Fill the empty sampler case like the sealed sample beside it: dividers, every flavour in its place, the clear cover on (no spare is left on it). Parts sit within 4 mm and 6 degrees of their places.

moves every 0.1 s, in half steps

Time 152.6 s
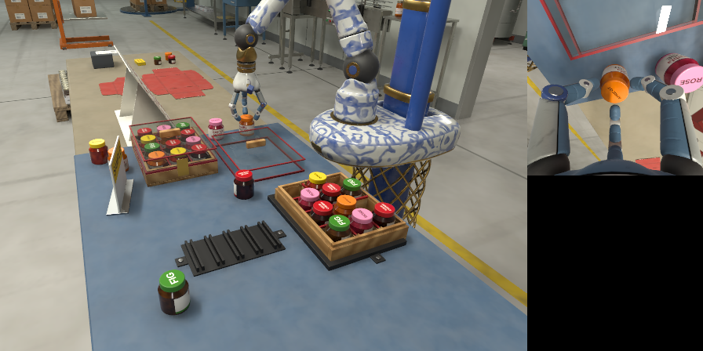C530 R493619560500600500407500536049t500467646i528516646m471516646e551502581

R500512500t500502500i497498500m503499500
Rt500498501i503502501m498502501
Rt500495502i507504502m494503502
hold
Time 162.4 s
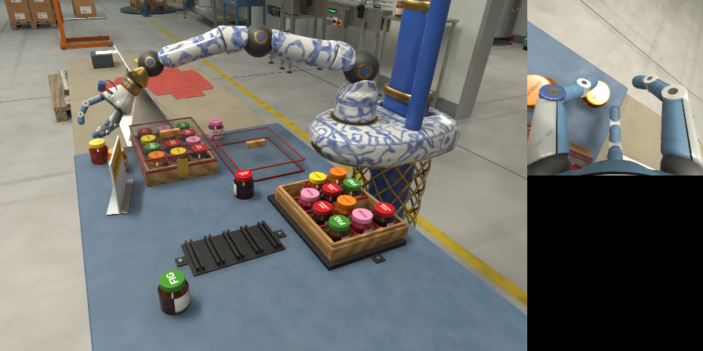C530 R384611511435565461448500586058t500463646i532518647m468518647e503557556

hold
Rt500488500i494497500m506497500
Rt500485501i496498501m504498501
Rt500485501i496498502m504498502
Rt500488500i496498501m504498501
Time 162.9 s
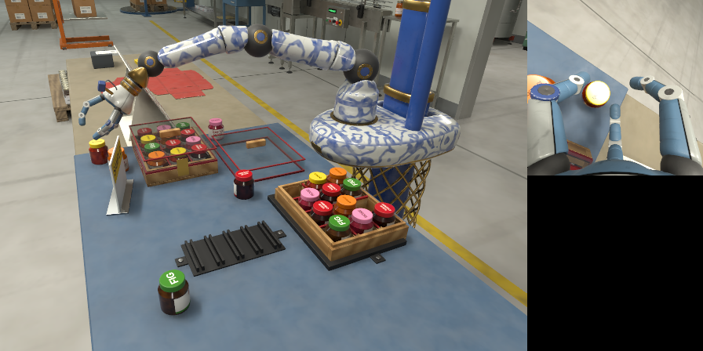C530 R384611511435565461448500586061t500449647i528516648m472516648e503557556

Ri495497500m505497500
Ri494496499m506496499
Ri494496500m506496500
Ri494497500m506496500
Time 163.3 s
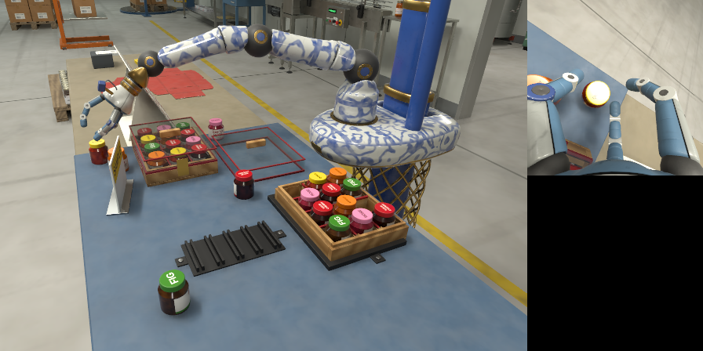C530 R384611511435565461448500586057t500442647i522513648m477513648e503557556

Ri494497499m506497499
Ri494497499m506497499
Rm504498499
hold
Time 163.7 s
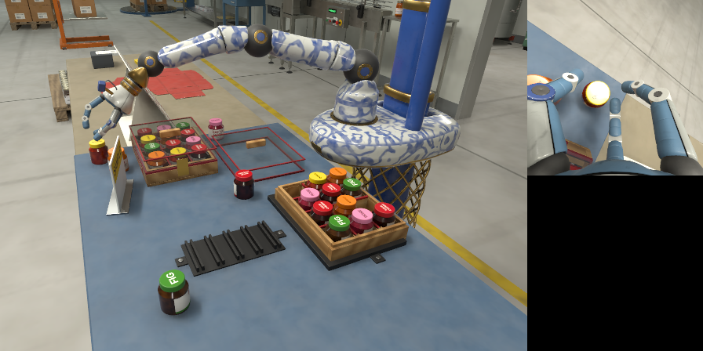C530 R384611511435565461448500586047t500442647i516509647m484509647e503557556

R501502501
R502516504
R500530508
R499536507
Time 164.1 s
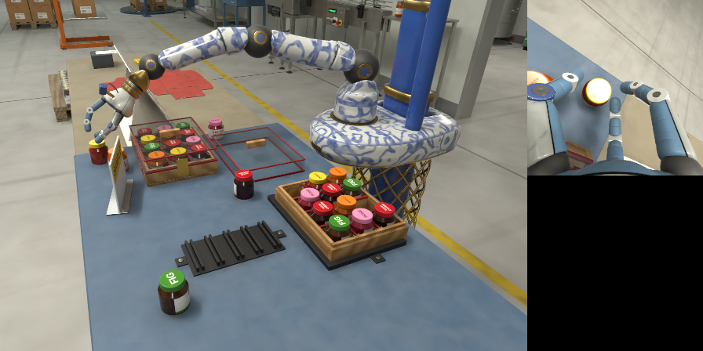C530 R384615512435565461448500586046t500442647i515509647m484509647e502558557

R500534506
R500522503
R500512500
hold
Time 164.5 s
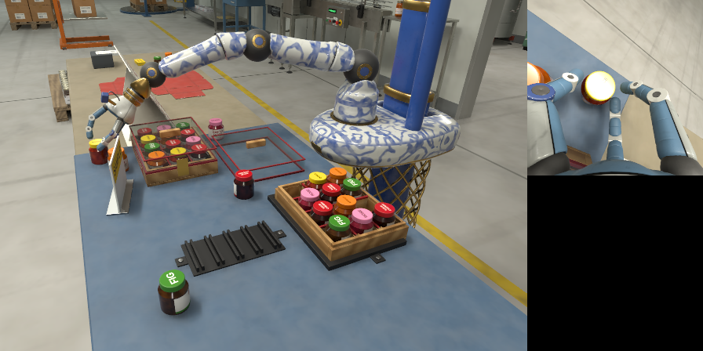C530 R384620513435565461448500586046t500442647i515509647m484509647e502561557

hold
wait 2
Rt500504500i497498500m503498500
Rt500506500i495497500m505497500
Rt500506500m505497500
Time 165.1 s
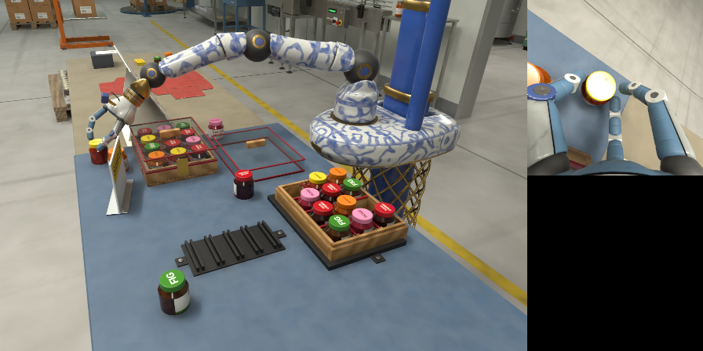C530 R384620512435565461448500586039t500447647i512507647m487507647e502561557

Rt500505500i495497500m506497500
Rt500505500i495497500m506497500
Rt500499500i495497500m501499500
Rt500499500i495497500m500499499
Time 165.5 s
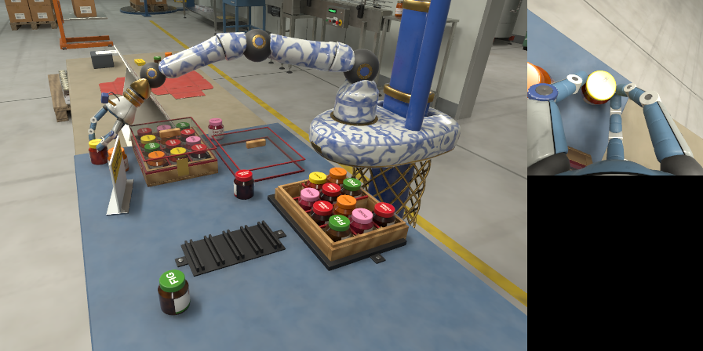C530 R384620512435565461448500586032t500449647i508505648m491506648e502561557

Rt500507499i492495495m509493494
Rt500516498i486492489m517490489
Rt500523496i481488484m523487484
R501494501t500520497m521488485
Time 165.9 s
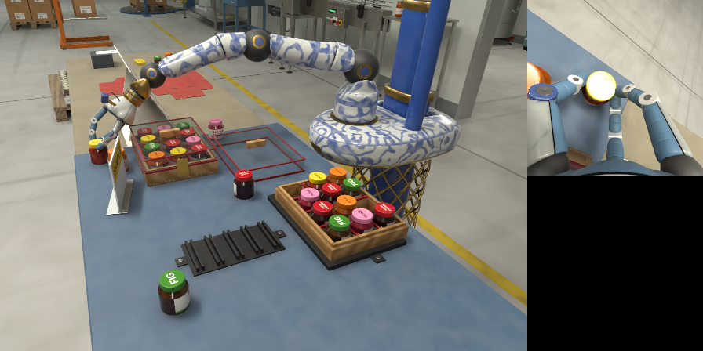C530 R384620512435565461448500586026t500451646i505503646m495504645e502561557

R501470501t500520497i480488485
R503440503
R519410509500498500500
R536396520500494500500
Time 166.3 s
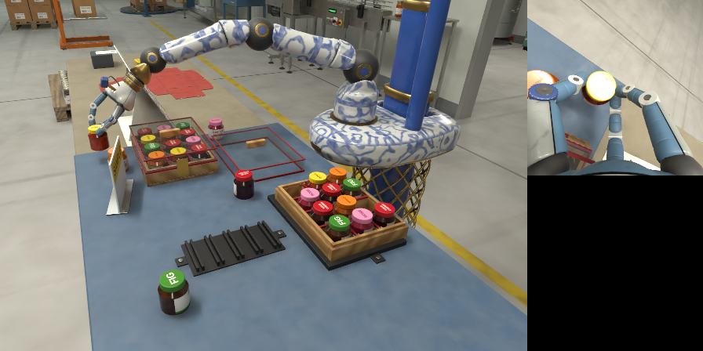C530 R387606514435565460447500585025t500451647i505503646m495503645e504553558

R561400531500492500500
R581420539499490499500e556394575
R597438545500488497500e566404588
R604454549500486497500e572420587
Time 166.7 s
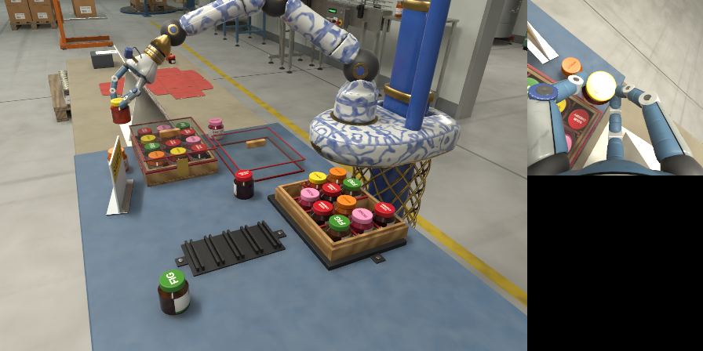C530 R404590522438565456442500581025t500451647i505503646m495503645e515530573

R608468550499484499500e577434584
R610476552499484499500e579448583
R611484553500484497500
R614490553500484497500
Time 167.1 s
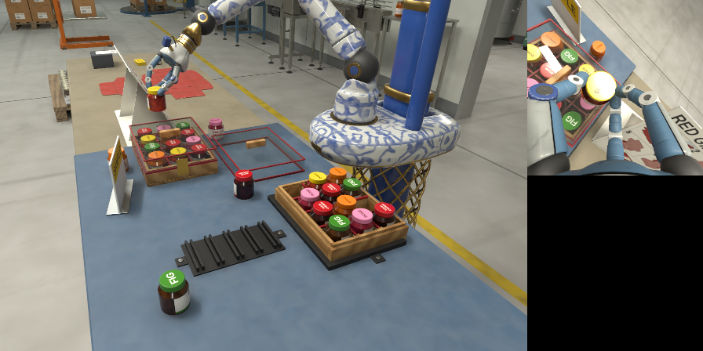C530 R425586532443565450434500575025t500451647i505503646m495503645e532518590

R613498551499484499500
R611504553499484499500
R611510553499484499500
R610518552499484499500
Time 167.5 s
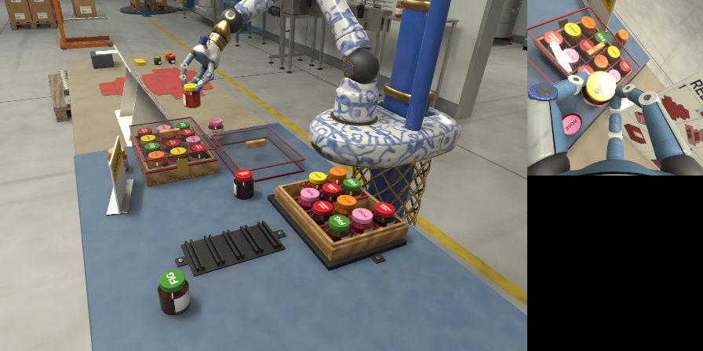C530 R448587543448565445427499568025t500451647i505503646m495503645e550514606

R610526552499484499500e583518573
R608534550499484499500e581526569
R601546546499484499500e574534562
R592560541499486499500e561540555
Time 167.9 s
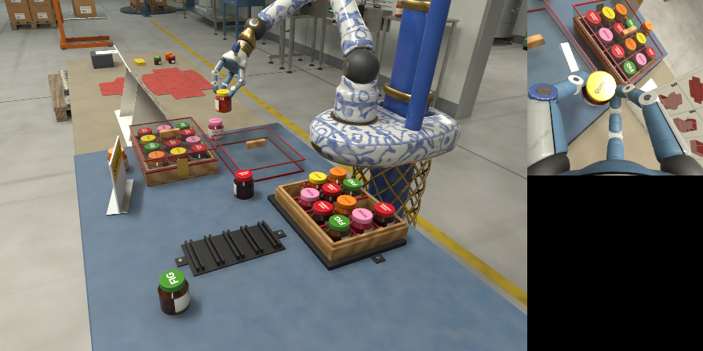C530 R473597555455565439420500559025t500451647i505503646m495503645e567519620

R572580534499488499500e535548551
R551592522e508554545
R526580510501496499500e489546533
R509556502e481530518
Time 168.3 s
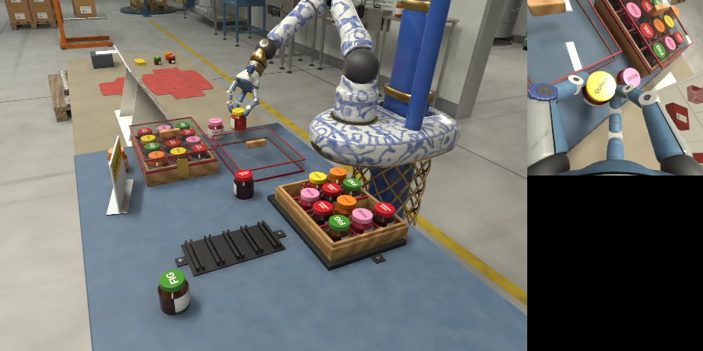C530 R482614559457565437417500556025t500451647i505503646m495503645e571529629

R500530500
R500516500
hold
hold
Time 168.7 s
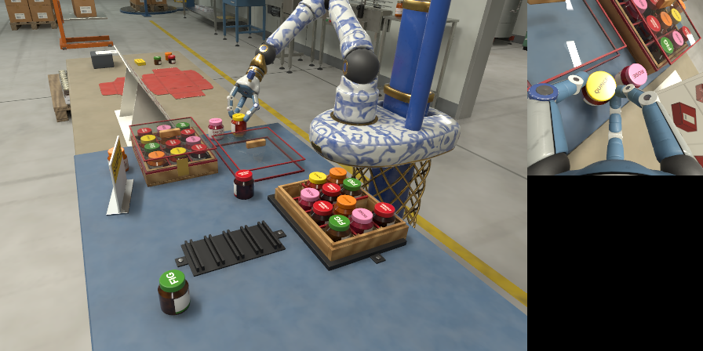C530 R482617559458565437417500556025t500451647i505503646m495503645e569532631

hold
hold
R501508499497500497500
R501518499
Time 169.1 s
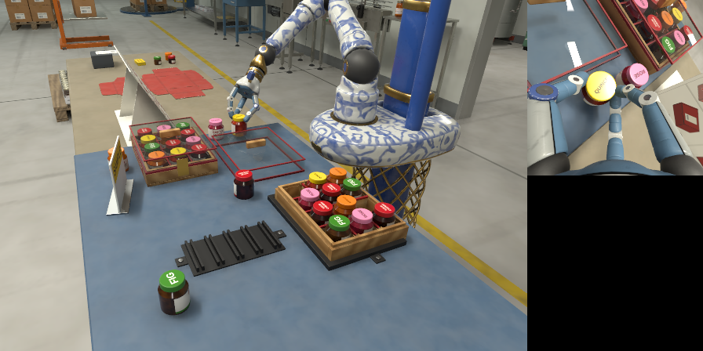C530 R482618559458565437417501556025t500451647i505503646m495503645e569532631

R500518500
R500512500499500499500
hold
hold
hold
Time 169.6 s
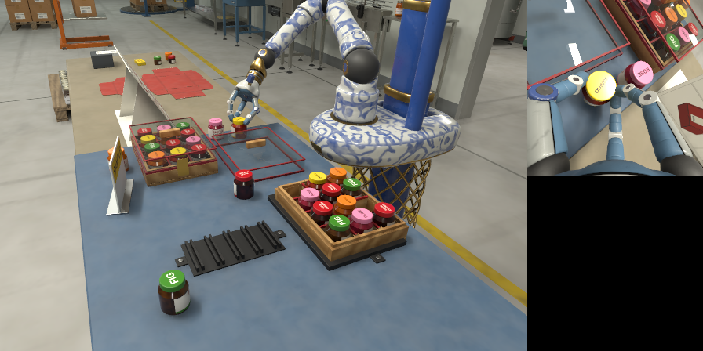C530 R483621559459565436417502555025t500451647i506503646m496503645e567535632

Rt500510499i489494493m510494494
Rt500501500i499500500m501500500
R500498500t500499500i501500500m499500500
Rt500499500i501500500m498501500
R500494500t500498500i501500499
R500488500t500498500i502501499m498501499
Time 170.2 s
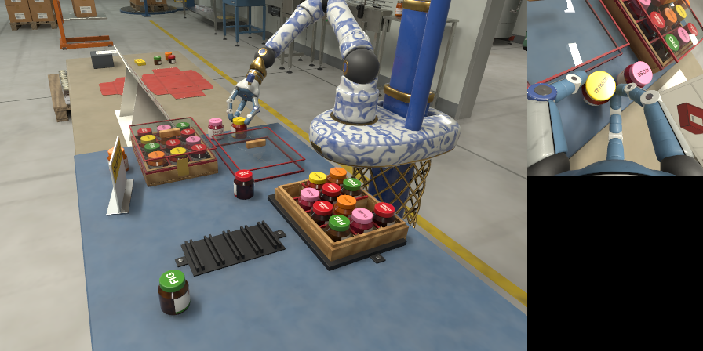C530 R483620559459565436417502556031t500447647i508505647m493505646e568534632

R500474500506506497500t500492500i511507499m489506500
R501460499510516492500t500487500i520512500m478512501
R507460493519534485500t500485500i527516501m471516502
R508468491526550478500t500491500i526515501m473515501
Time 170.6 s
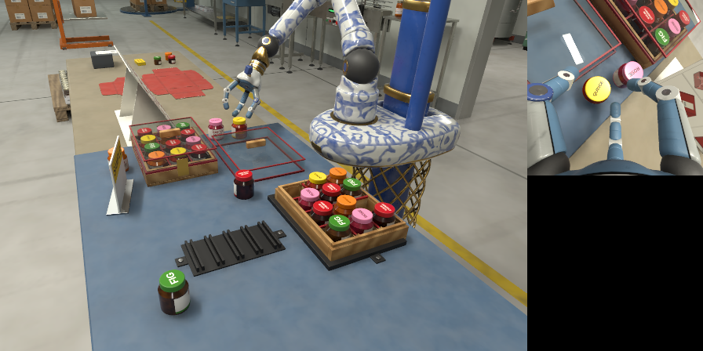C530 R483613559455572447425502566065t500436647i525514647m476515647e569519620

R508476488528560469500t500498500m482510500
R505480488524562465500t500502500
R502478489520558467500t500504500e491436308
R501476490517556467500t500504500e495472369
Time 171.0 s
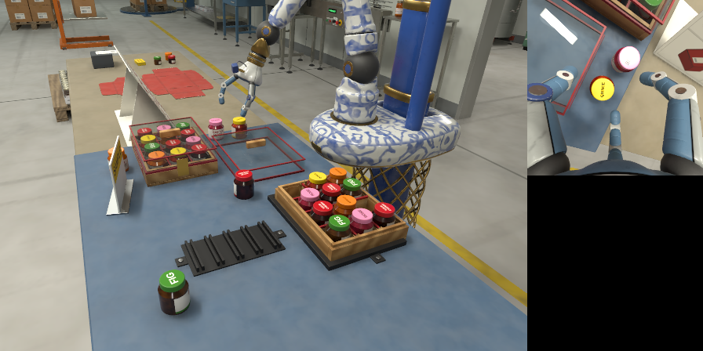C530 R485609557461591483465502594092t500435647i542524647m458524647e567496578

R504476493512558463500t500505500e487492428
R503478494509564457500t500505500m499500500
R503484494505568453500t500505500
R503492494499568453500t500505500
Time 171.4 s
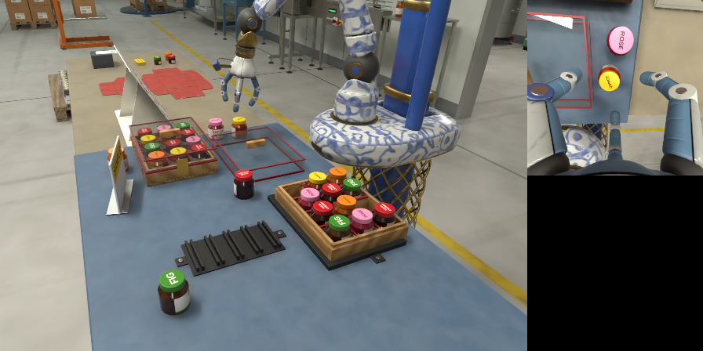C530 R486605556484599499506502600089t500440647i542524647m458524647e561496569

R501510496497550465500t500504500
R500530497499522483500t500504500
R501534499t500504500
R501522499500500500500t500505500
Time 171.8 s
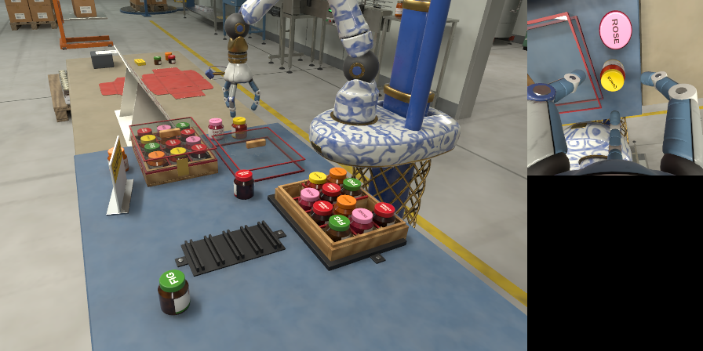C530 R487610555500600500528500596085t500445647i542524647m458524647e551500572

R500510500t500505500
Rt500504500
Rt500503500
hold
R500500500m501500500
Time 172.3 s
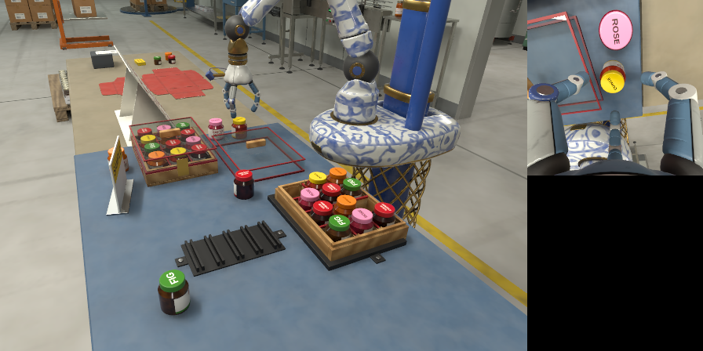C530 R487611555500600500528500596082t500451647i542524647m458524647e550501572

R501510499t500506500i495497500m505497500
R503526494t500511500i490494500m510494500
R503536494t500512500i490494500m510494500
R501536496t500505500i497498500m503498500
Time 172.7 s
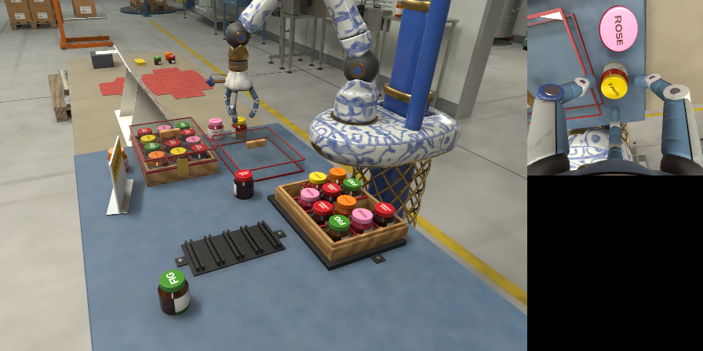C530 R487617554500600500528500596061t500462647i534519647m466519647e548502572

R501526499t500506498i492496498m508496498
R500514500t500503500i497498500m503499500
R500506500t500504499i495497499m504498499
Rt500510498i489493497m511494497
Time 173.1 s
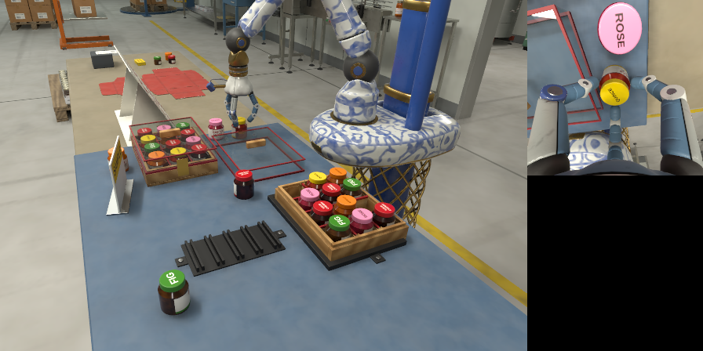C530 R487620554500600500528500596052t500466646i529517646m470517646e545503572

Rt500501500i498499500m502499500
Rt500507499i491495498m509494498
Rt500497502i503502502m497502502
Rt500502501m501499501
Rt500501500i498499500m501499500
Rt500509497i488493496m511494496
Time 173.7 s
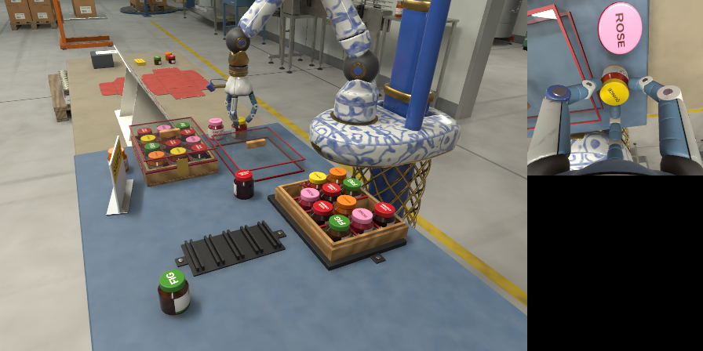C530 R487620554500600500528500596044t500470646i526515647m475515646e545503572

Rt500514495i480489492m517490493
Rt500514495i482490492m518490492
hold
R500480500
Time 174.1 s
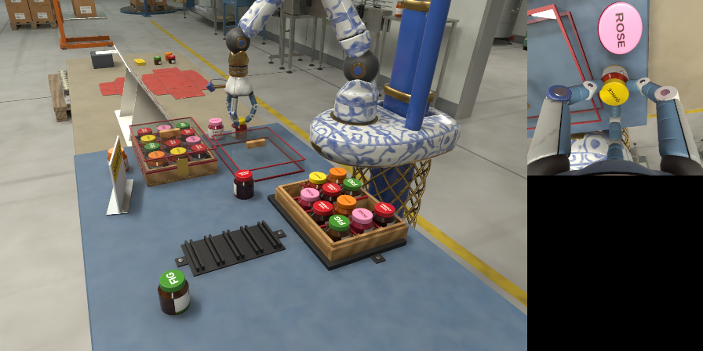C530 R487620554500600500528500596037t500472646i522513646m477513645e545503572

R500452500i483490492e530486500
R505420494500494500500e549476494
R509396487500484500500e563472482
R522402464500464500500
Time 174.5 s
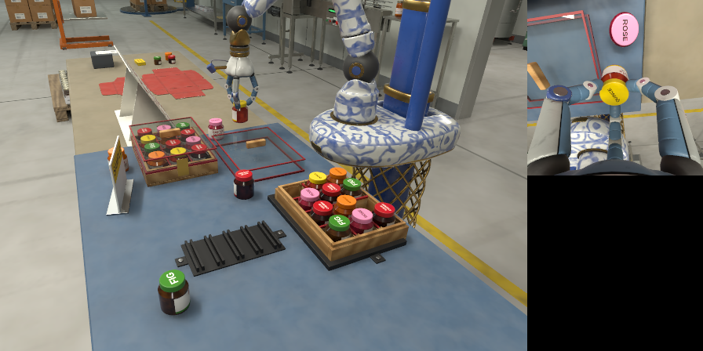C530 R488604553499600500523500597037t500472646i522513646m478513645e555499570

R538430440500438500500
R549460426500422497500
R552482420500416497500
R550496421499416499500
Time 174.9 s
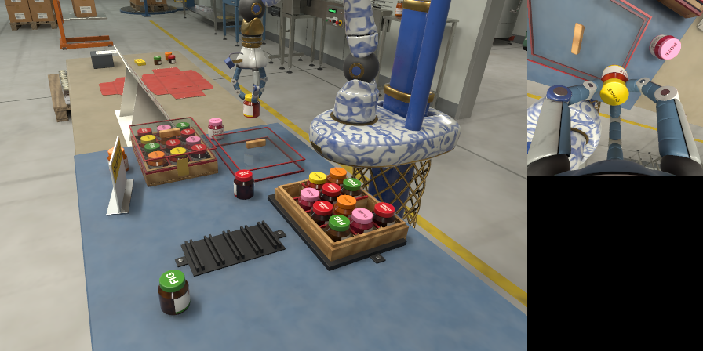C530 R499594536500600500464500593037t500472646i523513646m478513645e566495563

R552500420499416499500
R553500421500414500500
R552500420499416499500m516490493
R552500420499416499500
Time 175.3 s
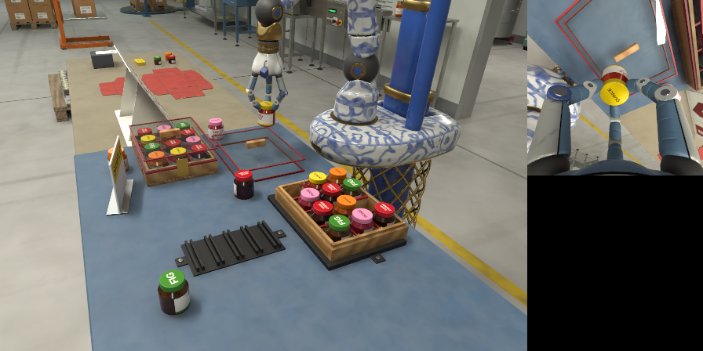C530 R510595519499600500416500554037t500472646i522513646m478513645e571494559

R552498420499416499500
R552498420499416499500e489502498
R550498421499416499500
R549498423500416500500
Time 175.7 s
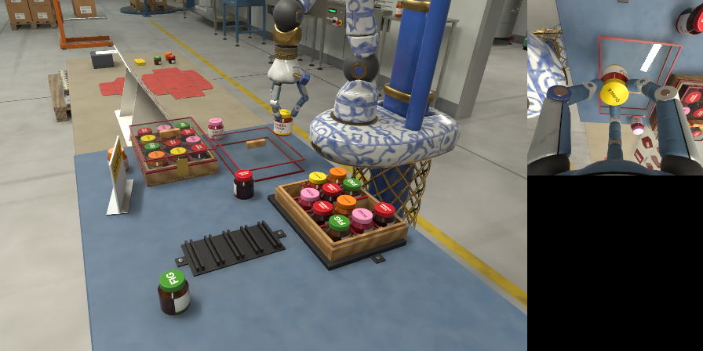C530 R522595502499600500400499494037t500472646i522513646m477513646e569494558

R552500420500418500500
R552500420499418499500
R549500420499416499500e432520489
R552500420499416499500
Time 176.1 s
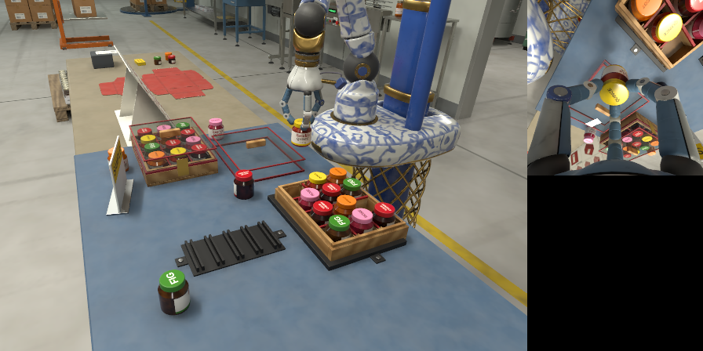C530 R533595485499600500422499437037t500472646i522513646m477513646e558497556

R550498418499418499500
R552498420500416500500
R550500421500418500500
R552500420499416499500
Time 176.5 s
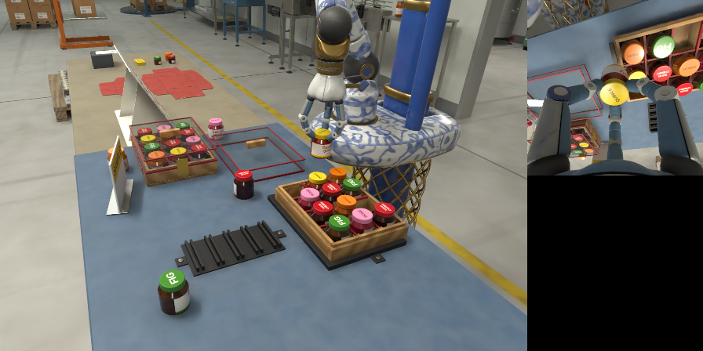C530 R543595470499600500466500406037t500472646i522513646m477513646e545504546

R553498418499416499500e453548433
R552498420500416500500e461550427
R552498420500418500500e474550422
R554500420499416499500
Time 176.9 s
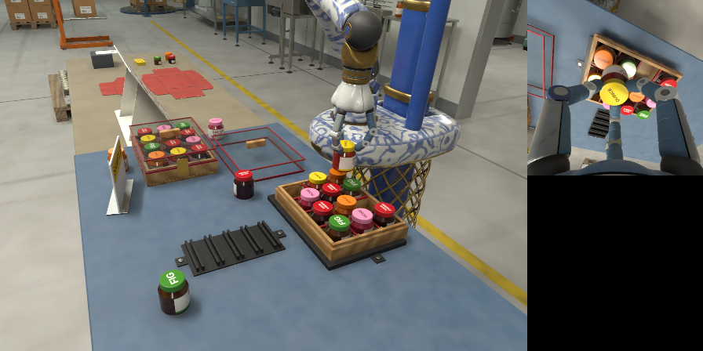C530 R556594451500600501535501406037t500472646i522513646m477513646e537514530

R553504421499418499500
R548514427499422501500i484489492m516490492
R541532437499432501500
R528542458497454500500
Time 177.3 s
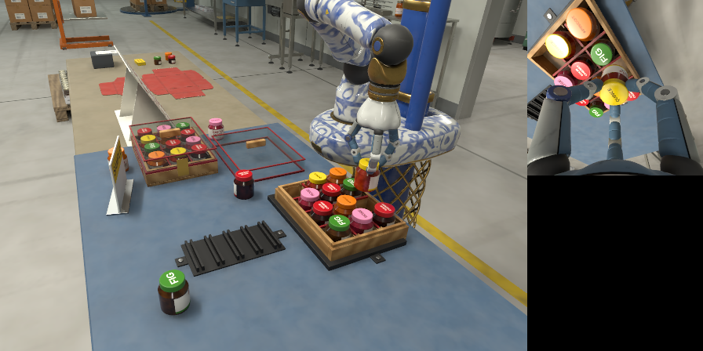C530 R565600436500600501578501438037t500472646i523512646m478512645e538525513

R512544481e492532476
R501534499e490518493
R500520503500500500500
R499508501500500500500
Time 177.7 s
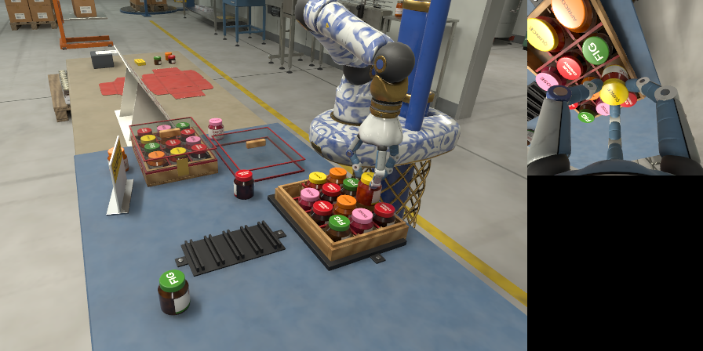C530 R566606435500600500581500441037t500472646i523512646m478512645e537530510

hold
R499498501
hold
hold
hold
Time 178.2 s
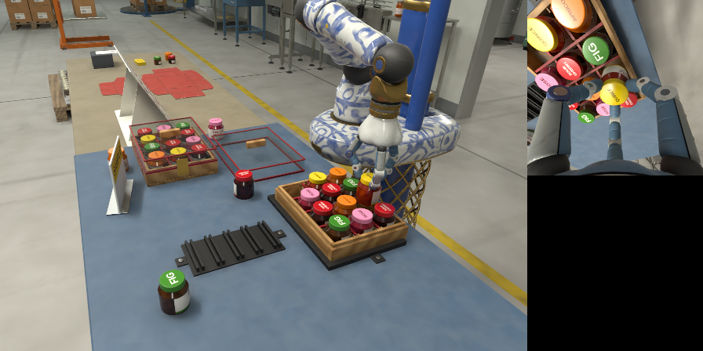C530 R566606435500600500581500441037t500472646i523512646m478512645e537530510

R501508501500502500500
R501520501499504501500
R501530501499504501500t500514495m515489492
R500534503
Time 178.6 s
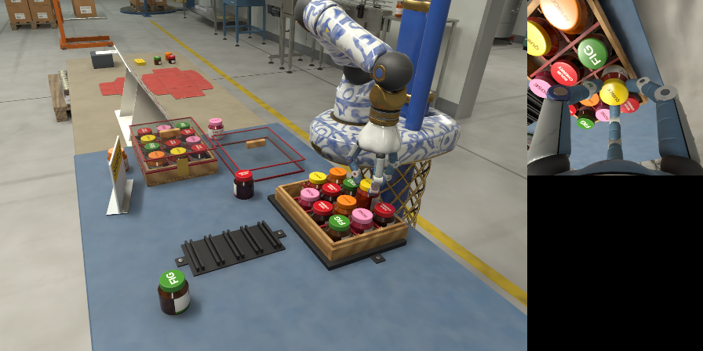C530 R566610435499600499580500439037t500472646i523512646m478512645e537531509

R499534501
R500530500
R500522500
R500512500
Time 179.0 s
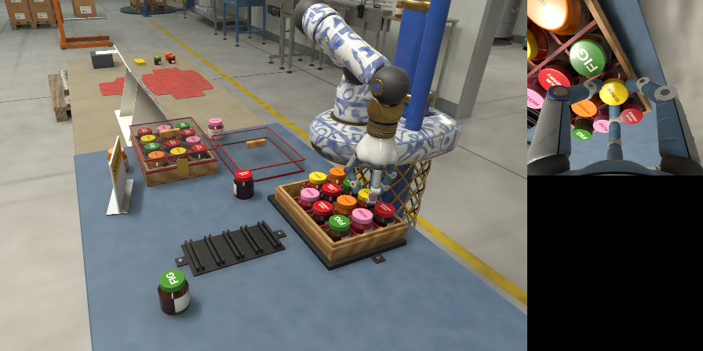C530 R566617435499600499579500439037t500472646i523512646m477512645e536533508

hold
hold
Rt500511496i488493495m512492495
R500496500t500504499i496497499m504497499
R500492500t500499500i501500500m499500500
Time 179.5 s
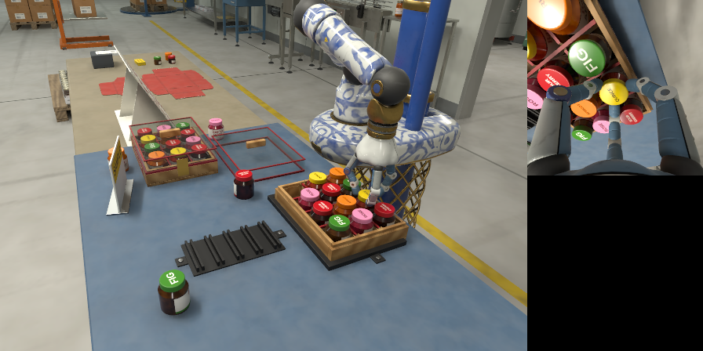C530 R566617435499600499579500439038t500471646i523513646m477512646e536533508

R499486501t500499500i501500500m499501500
R493468505500502500500t500498500i501501500m499501500
R482452508500508500500t500498500i502501500m498501500
R447454519500526500500t500494500i506504500m494503500e483478536
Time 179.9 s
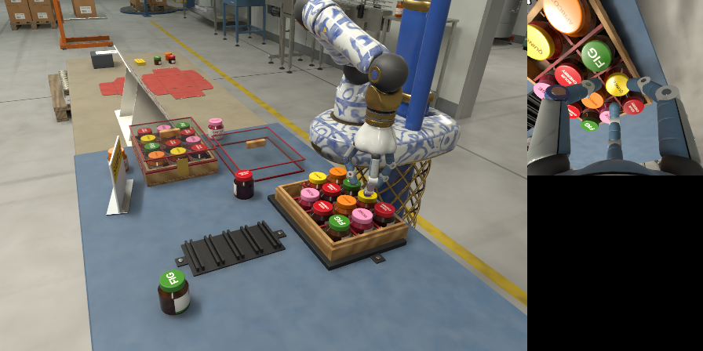C530 R563610436499600499577500436043t500469646i525514646m475513646e536530510

R411464532500542500500i507504500m493504500
R391476542501550499500t500496500i506504500m494504500
R387484543500552500500t500498500
R386490542500554500500
